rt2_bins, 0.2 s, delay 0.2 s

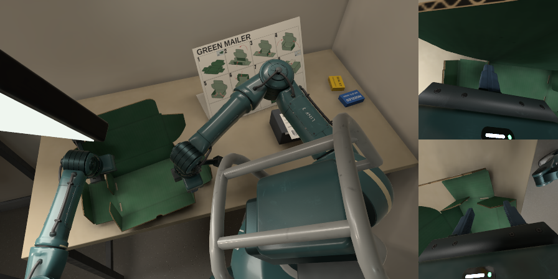R 389 6 98, 24 -8 -97, -92 30 -25, 66. L 600 189 88, 37 -17 -91, -41 -91 0, 0. Base. Camera 20 175 857, 47 -33 -82, -65 -76 -7

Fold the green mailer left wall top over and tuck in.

0 143 124 128 128 128 128 103 128 128 128 128 128 128 255 128 128 128
